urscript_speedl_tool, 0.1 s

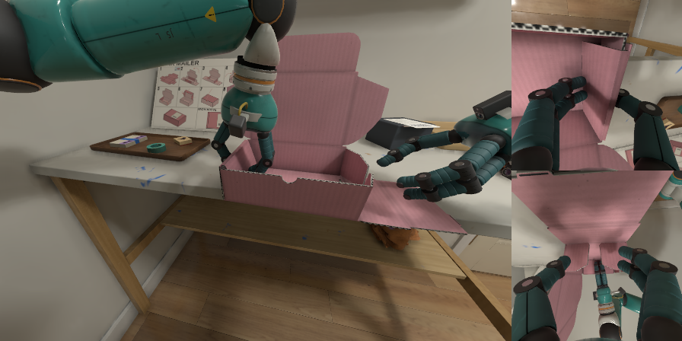R 231 130 239, -75 64 19, -24 1 -97, 70, tips 0 -48 146, 12 39 147, -12 39 147. L -29 153 301, -17 97 17, -96 -21 20, 25, tips 0 20 145, 12 -23 146, -12 -21 146. Base. Head 12 28. Camera 987, 0 47 88, 100 0 0

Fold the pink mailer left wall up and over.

speedl(in_tool([0.000, 0.000, 0.000, 0.00, 0.00, 0.00]), a=5) # right
rq_move(136) # right
set_thumb([0.000, 0.028, 0.000]) # right
set_index([0.000, 0.000, 0.000]) # right
set_middle([0.000, 0.000, 0.000]) # right
speedl(in_tool([0.008, 0.016, 0.001, 0.16, -0.06, 0.05]), a=5) # left
rq_move(240) # left
set_thumb([0.000, -0.021, -0.008]) # left
set_index([0.000, 0.024, -0.008]) # left
set_middle([0.000, 0.014, -0.008]) # left
set_base([0.000, 0.000, 0.00])
set_head([0.00, 0.00])
